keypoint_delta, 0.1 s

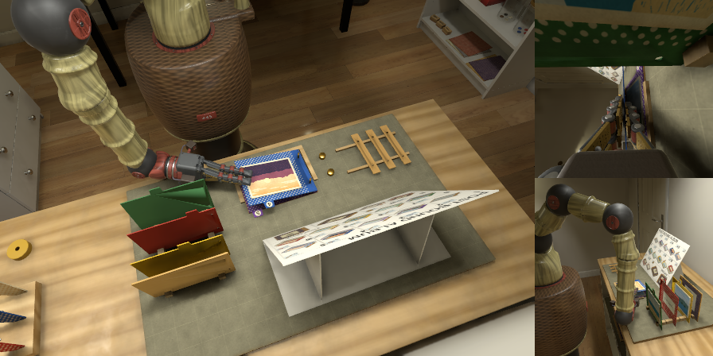R -91 778 472, 98 15 -12, -16 99 -5, 4. Base. Camera 831, -3 85 52, 100 4 0

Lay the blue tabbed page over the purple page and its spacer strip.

R500499500503485501498516499 B500500500
